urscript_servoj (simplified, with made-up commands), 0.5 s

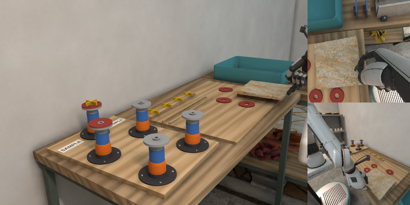R joints 77 17 120 21 46 24, 311 -438 934, 71 36 -60, -34 -57 -75, 0, tips 46 111 134, 35 161 170, 8 57 91, -14 54 84, -31 53 78. Torso joints 541. Base. Camera 150 1050 1355, 47 -81 -34, -87 -49 -4
servoj([1.3448, 0.2989, 2.0893, 0.3623, 0.8062, 0.4207])
rq_move(255)
set_thumb([0.046, 0.111, 0.134])
set_index([0.035, 0.161, 0.170])
set_middle([0.008, 0.057, 0.091])
set_ring([-0.014, 0.054, 0.084])
set_little([-0.031, 0.053, 0.078])
set_torso([0.541])
set_base([0.000, 0.000, 0.0000])

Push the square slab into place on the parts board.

servoj([1.2837, 0.3350, 2.0503, 0.3992, 0.8041, 0.4318])
set_index([0.042, 0.151, 0.174])
set_base([0.000, 0.000, 0.0001])
